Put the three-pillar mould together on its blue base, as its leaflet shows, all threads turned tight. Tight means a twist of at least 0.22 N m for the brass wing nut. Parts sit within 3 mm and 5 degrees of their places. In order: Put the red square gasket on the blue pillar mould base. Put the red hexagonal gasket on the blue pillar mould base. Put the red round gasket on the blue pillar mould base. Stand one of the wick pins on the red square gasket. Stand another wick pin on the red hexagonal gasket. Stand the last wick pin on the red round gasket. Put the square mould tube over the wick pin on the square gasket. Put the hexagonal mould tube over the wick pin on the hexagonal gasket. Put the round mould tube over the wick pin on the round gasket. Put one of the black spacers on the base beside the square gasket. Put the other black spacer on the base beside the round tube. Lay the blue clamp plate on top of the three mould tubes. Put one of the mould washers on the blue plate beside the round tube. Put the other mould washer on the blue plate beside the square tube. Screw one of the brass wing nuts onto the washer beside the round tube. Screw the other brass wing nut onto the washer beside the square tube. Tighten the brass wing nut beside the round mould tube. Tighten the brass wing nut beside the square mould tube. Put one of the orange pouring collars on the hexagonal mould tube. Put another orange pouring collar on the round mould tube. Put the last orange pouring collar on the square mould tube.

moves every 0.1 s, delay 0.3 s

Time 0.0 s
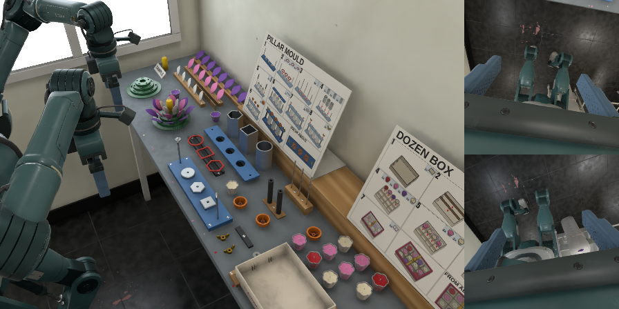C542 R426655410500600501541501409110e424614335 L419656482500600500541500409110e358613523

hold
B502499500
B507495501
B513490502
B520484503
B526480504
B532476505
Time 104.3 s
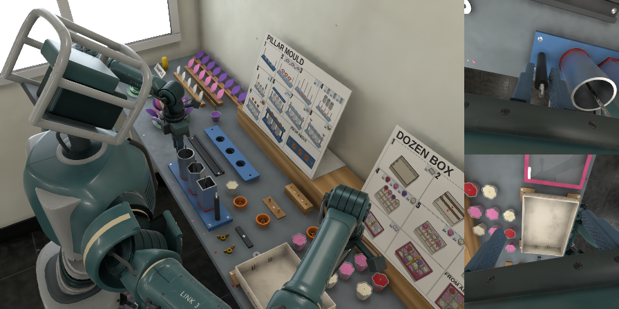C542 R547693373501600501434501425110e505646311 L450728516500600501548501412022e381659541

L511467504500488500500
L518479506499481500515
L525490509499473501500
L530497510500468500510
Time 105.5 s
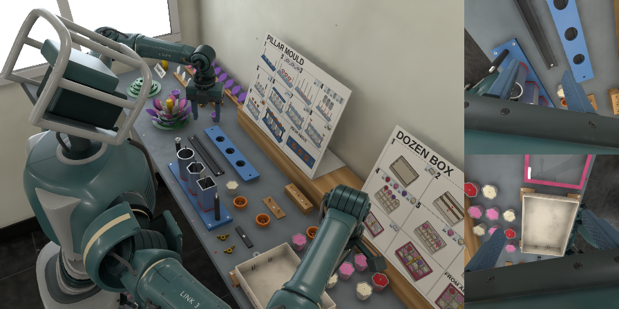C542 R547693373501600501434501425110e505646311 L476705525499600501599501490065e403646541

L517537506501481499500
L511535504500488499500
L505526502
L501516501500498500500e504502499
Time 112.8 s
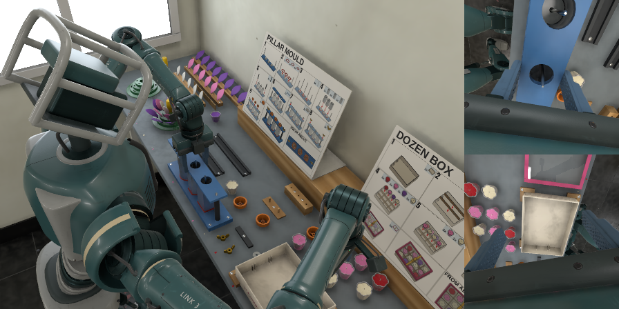C542 R547693373501600501434501425110e505646311 L467721485500600501588500547056e419645538

L500503500500500500510
L500503500500500500508
hold
hold
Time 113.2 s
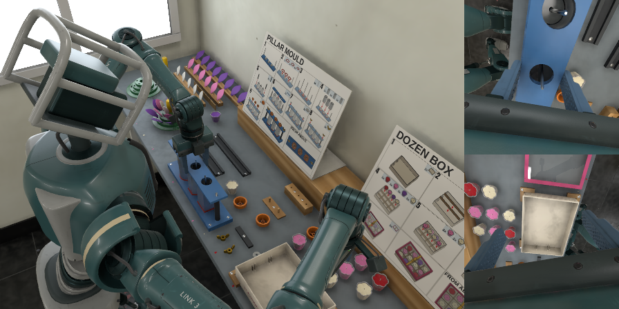C542 R547693373501600501434501425110e505646311 L467722485500600500588499547056e419646538

hold
hold
L500493500
L499485500
L499473501500498500500
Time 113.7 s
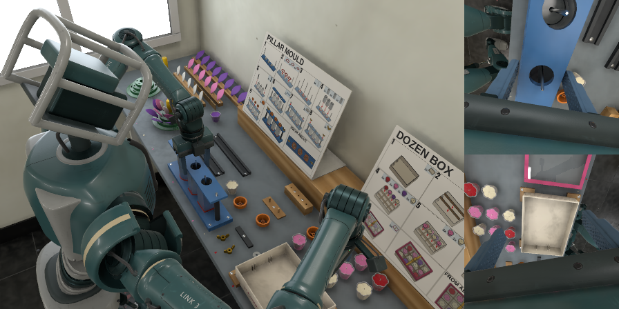C542 R547693373501600501434501425110e505646311 L467723485500600500588499547064e419646538

L498467504500494500500
L497471509499487500500
L495480515499481501494
L493490521500473501500e478497503
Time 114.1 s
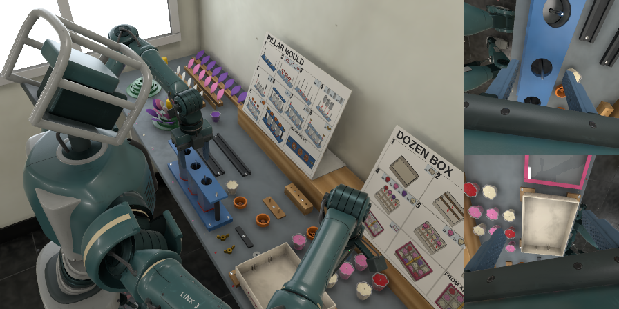C542 R547693373501600501434501425110e505646311 L467714485501600501587499549064e417644538

L492497525501466500500e475501504
L490500527500462500500e473506504
L490501529500461500495e472508504
L490501529500461500500e473508502
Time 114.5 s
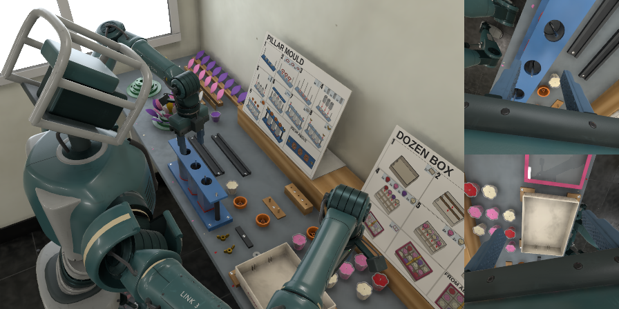C542 R547693373501600501434501425110e505646311 L465707492500600500566500575058e408641539

L490500529500461501500e475507501
L490499529500461501500
L490500529501461500495
L489500529501461500500
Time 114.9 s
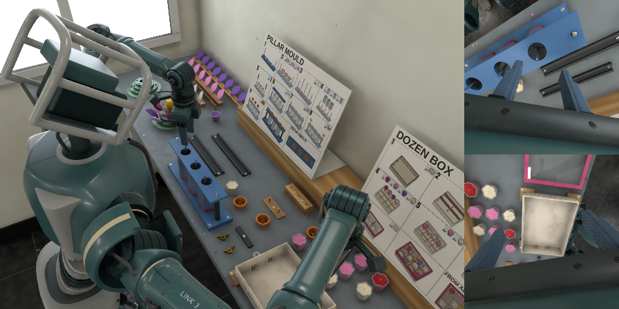C542 R547693373501600501434501425110e505646311 L460707505500600500514500599053e396644541

L489500529500461500500
L490500529500461500500
L490500529500461501495
L490500529501461501500
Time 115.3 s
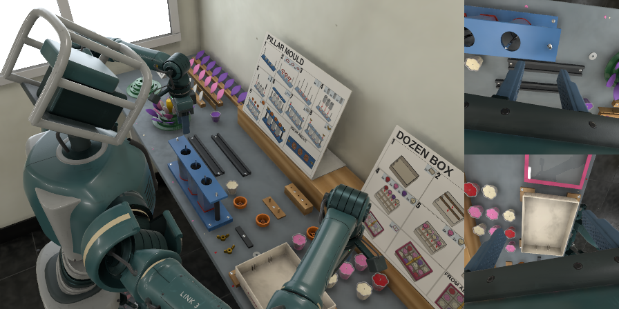C542 R547693373501600501434501425110e505646311 L456707517500600500457500590048e386649541

L490500530501461500500
L490500529500461500500
L490501529500461500495e489505497
L490504529501461500500e490503497
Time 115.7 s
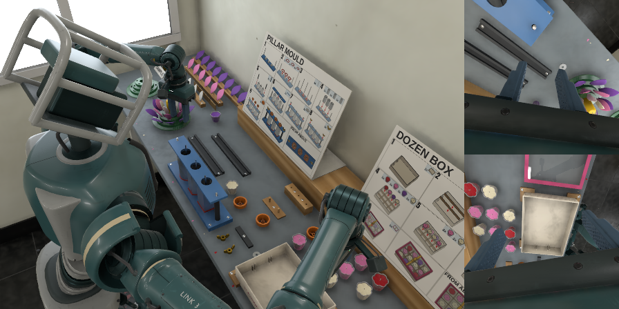C542 R547693373501600501434501425110e505646311 L452707530499600500414499551043e378653540

L491508529501461500500
L491518526500465500500
L492529522500470500500
L494538517500477500500
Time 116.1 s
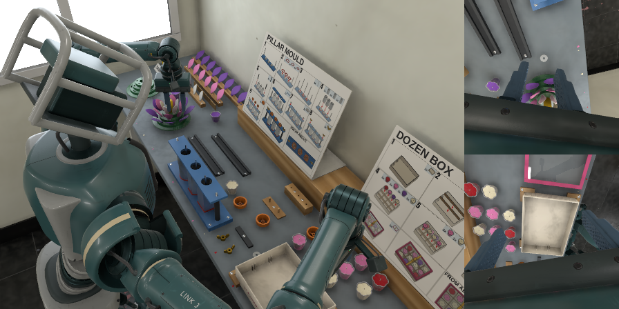C542 R547693373501600501434501425110e505646311 L447708542499600501400499495038e373656539

L496543511500485500500
L498542506501492500500
L499537502
L500527500
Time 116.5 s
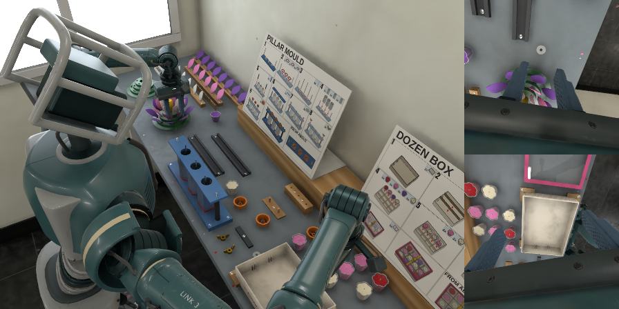C542 R547693373501600501434501425110e505646311 L444721551499600500410499456038e371659538

L500517500
L501507500
L500502500
hold
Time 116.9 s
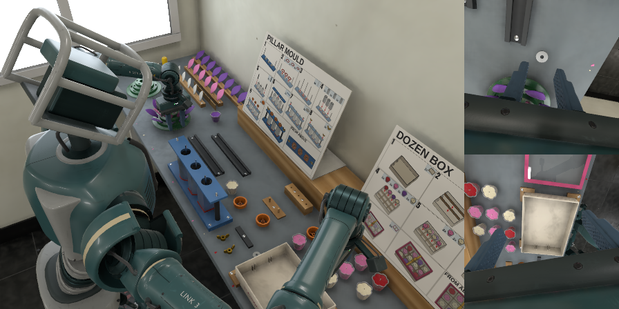C542 R547693373501600501434501425110e505646311 L444736552499600501412500452038e373660539

hold
L500504500
L500509500
L499516500499500500500
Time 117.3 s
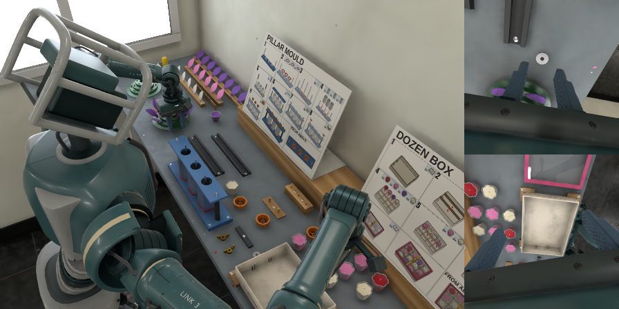C542 R547693373501600501434501425110e505646311 L444737552499600501412500452038e373661539

L499521500
L499522500e506505503
L500517500e505505502
L500512500e503505502
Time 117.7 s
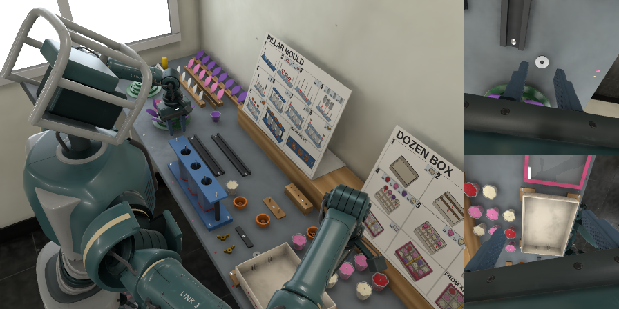C542 R547693373501600501434501425110e505646311 L443742552499600500412499452038e374661540

L500507500e501503501
Le500502501
L500501500
hold
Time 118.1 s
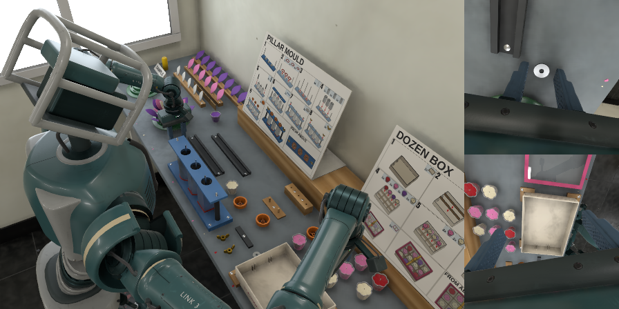C542 R547693373501600501434501425110e505646311 L443749552499600500412499452038e376663540

hold
L500500500500500500462
hold
hold
hold
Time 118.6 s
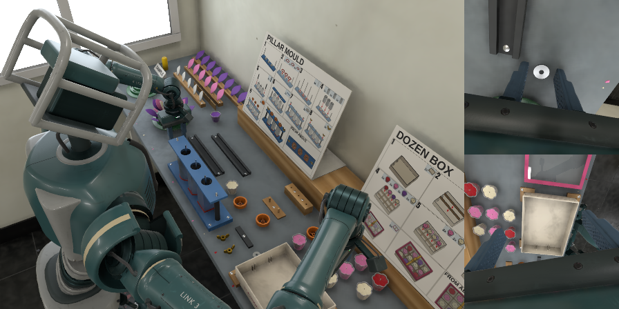C542 R547693373501600501434501425110e505646311 L443749552499600500412499452038e376663540

hold
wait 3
L500494500
L500485499
L501472494
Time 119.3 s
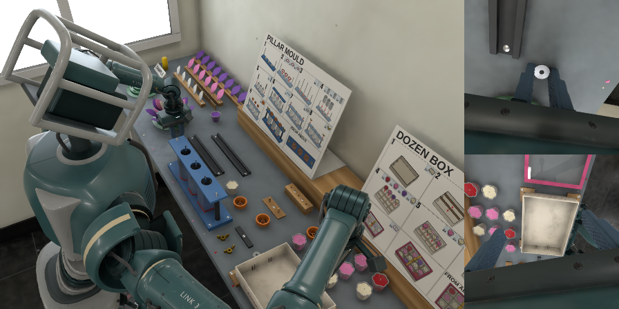C542 R547693373501600501434501425110e505646311 L443749552499600500412500452021e376663540

L502461488
L505451476
L507446464
L509447451
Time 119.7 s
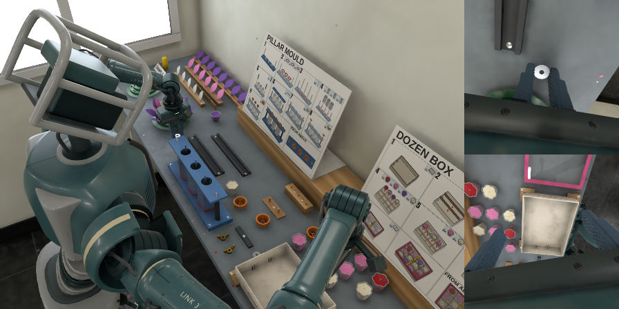C542 R547693373501600501434501425110e505646311 L443743551500600500412500452021e374663540

L510451443
L510465446
L508481455
L506494469
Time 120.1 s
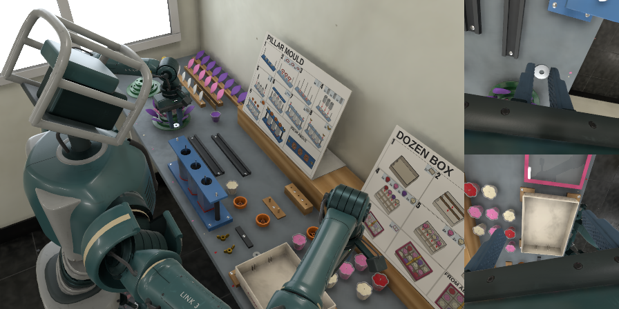C542 R547693373501600501434501425110e505646311 L446723540500600501412500452021e371661539

L504501480
L502503491
L501501497500500500500
hold
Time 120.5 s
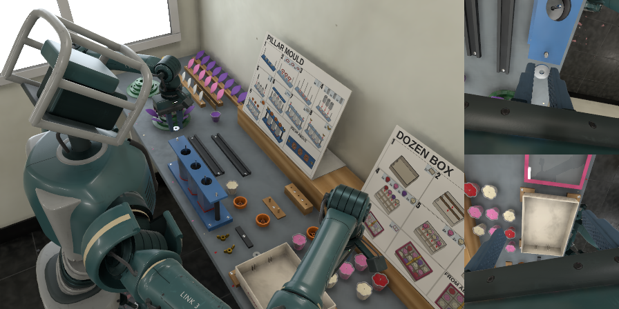C542 R547693373501600501434501425110e505646311 L450710518500600501412500452021e378657541

L500500500
L500501500
L500505500
L500509500
L500511501
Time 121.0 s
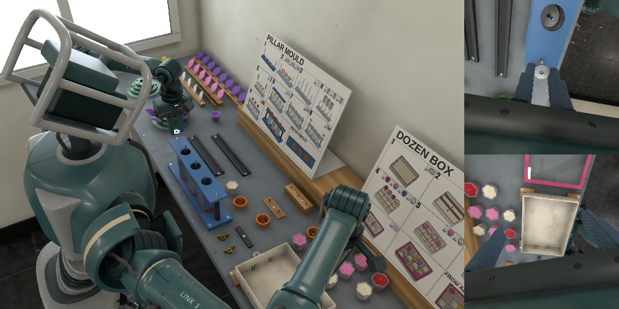C542 R547693373501600501434501425110e505646311 L450711515500600500412500452021e380657541

L499512501
L500510500
L500507500e500498500
L500506500
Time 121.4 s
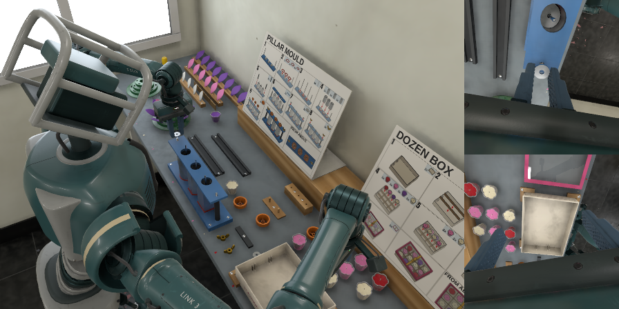C542 R547693373501600501434501425110e505646311 L450714515500600500412500452021e380657541

L500506500
L500506500
L500504500
hold
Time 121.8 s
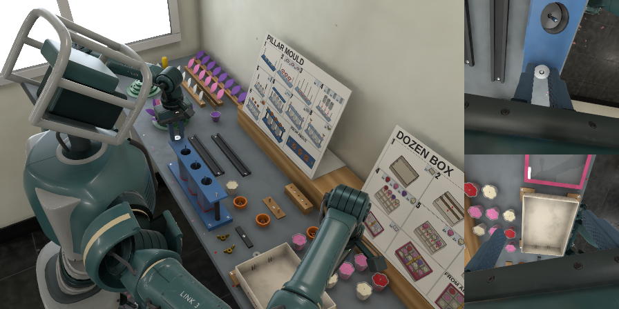C542 R547693373501600501434501425110e505646311 L450718516500600501412500452021e380657541

hold
L500501500499500500510
L500501500499500500508
L500501500500500500500
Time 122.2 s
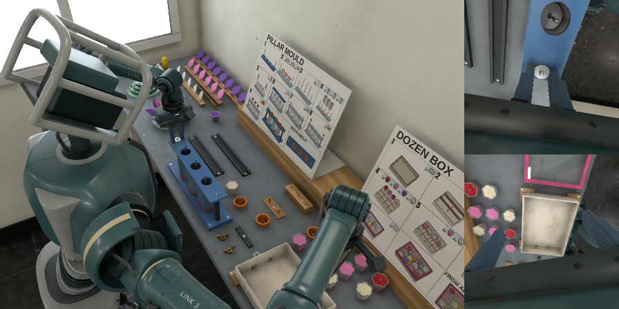C542 R547693373501600501434501425110e505646311 L450719515500600501412500452021e380658541

hold
hold
hold
R497500504500501500500 L500494500
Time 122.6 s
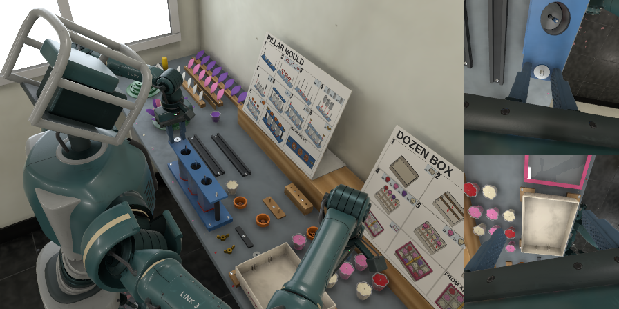C542 R547693373501600501434501425110e505646311 L450719515500600500412500452029e380658541

R493500510500502500488 L500486500500501500500
R487500519500503500500 L500471501500505500500
R481500527500505500479 L500459503500510500500
R475501537500507500500 L501455505500519500500
R470504544500509500480 L501459507500526500500
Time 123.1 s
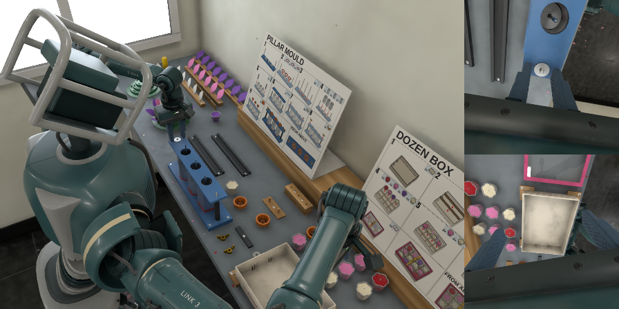C542 R546693375501600501433501426105e505645311 L450717515500600500412500453029e380657541

R467512548500509500500 L502470509500533500500
R466520549501509500480 L502482510500537500500e502493499
R466530549501510500500e519485544 L502492511500539500500
R466538549501510500483e520488552 L501498511500540500500
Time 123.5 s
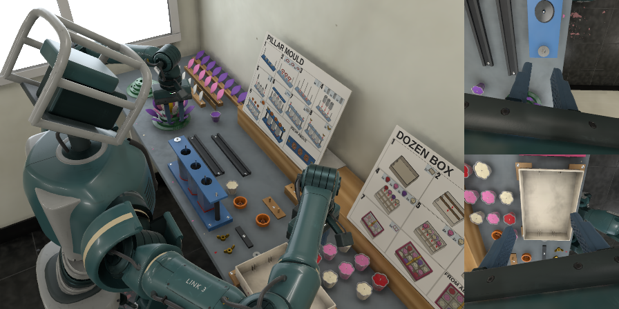C542 R536694390501600500426501433075e510639319 L450699517500600500403500477029e380654541

R469542545501509501500e519496554 L501501511500540500500
R473543539501507501492e517503552 L502501511501540500500
R481543529501506500500 L502500511501539500500
R487542520501504500500 L502500510500539500500
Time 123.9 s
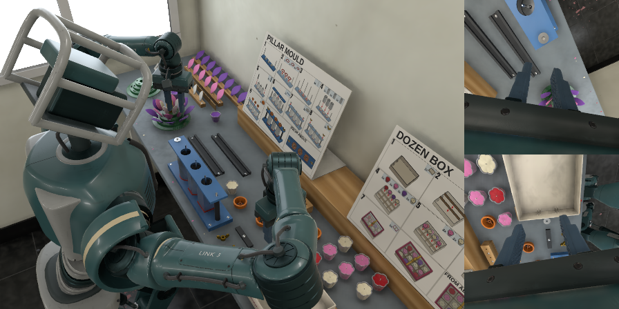C542 R522706411501600500417501444046e518633338 L451694522500600500405500532029e380652540

R493539511501502500500 L502500510500540500500
R497534505 L501500511500540500500
R500525501 L501500511500540500500
R501516500 L501500511500540500500
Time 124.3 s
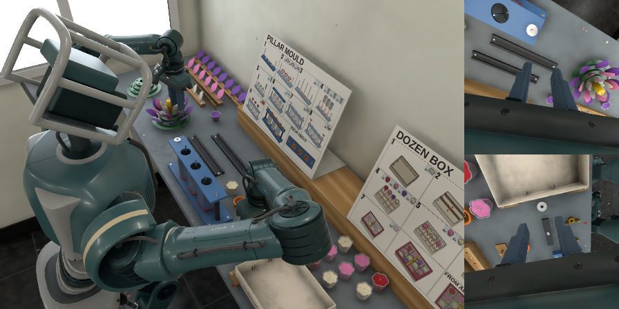C542 R513724424500600500413500451038e525636357 L452694527499600500439500579029e380653541

R501507500 L502500510500539500500
L502500510500539499500
L502500511501540499500
L501500511501540500500e501499500
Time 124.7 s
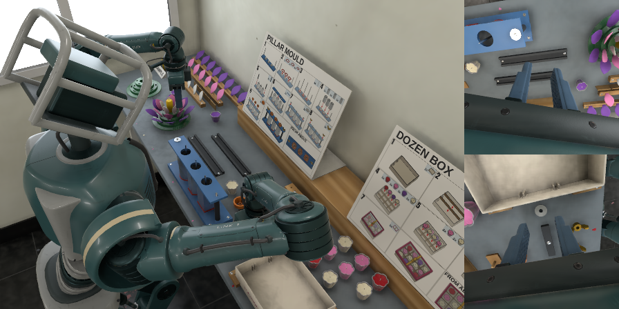C542 R512735425500600501412500452038e527642362 L452694531499600500494500600029e380654541

L502500510500540500500e502498500
L502500510500540500500e501499500
L501500511500539500500e501499500
L501499511500538500500
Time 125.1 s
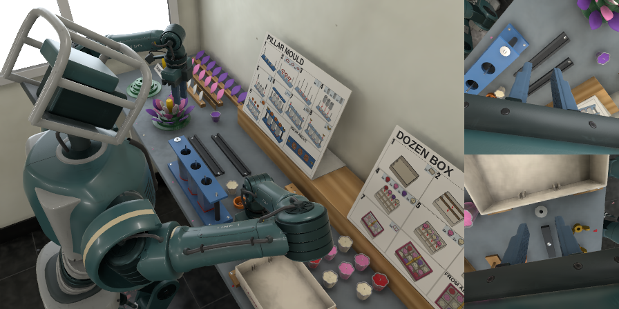C542 R512735425500600501412501452038e527642362 L453694536499600501550500587029e380654541

L502500509500533500500
L502501507500528500500
L501500505501519500500
L500499503501512500500
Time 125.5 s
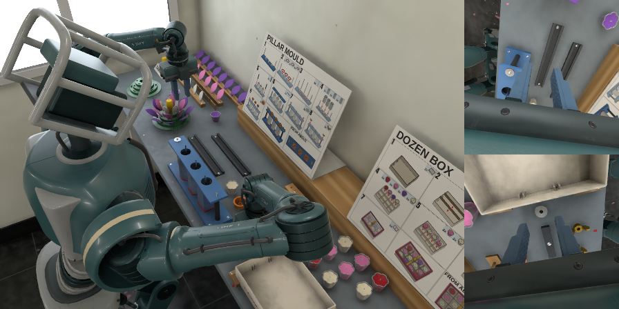C542 R512735425500600501412501452038e527642362 L454694540499600500589500546029e381654541

hold
hold
hold
R500504500
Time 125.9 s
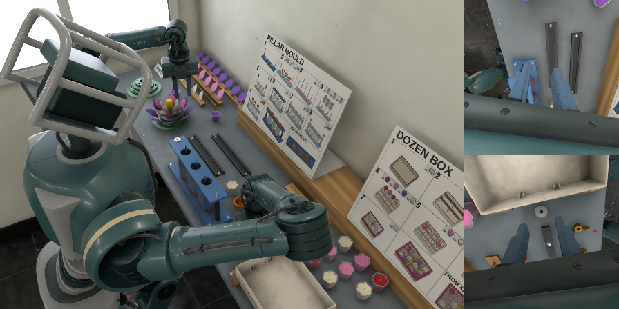C542 R512735425500600501412501452038e527642362 L454694543499600501599501516029e381654541

R500510500e502509501
R500517499e504518500
R501522499e505524499
R501521499e504520500
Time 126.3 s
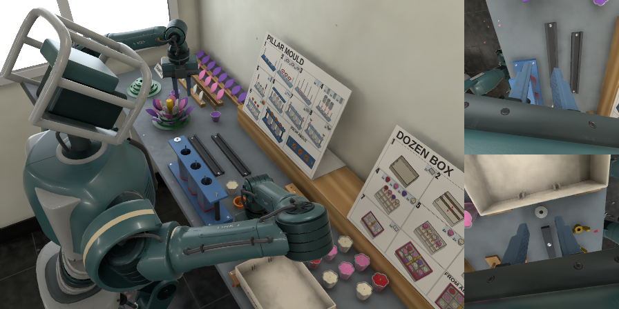C542 R512737425500600501412501452038e527643362 L454694543499600501599501515029e381654541

R501518499
R500512500
R500508500
hold
